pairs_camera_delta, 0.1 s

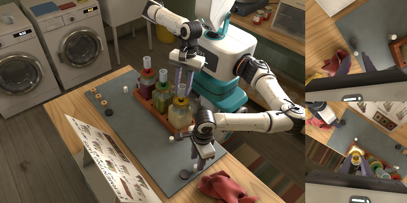R 121 -44 994, -6 79 61, -86 -34 37, 34. L 177 243 954, 4 69 72, -29 -68 67, 45. Base. Camera 1824, -3 -69 -72

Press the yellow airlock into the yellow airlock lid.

R: position x=+0 y=+8 z=+9 rotation rx=+0.0 ry=+0.1 rz=+0.0 grip=-33 | L: position x=+0 y=+0 z=+0 | base forward=+0 left=+0 turn_left=+0.0
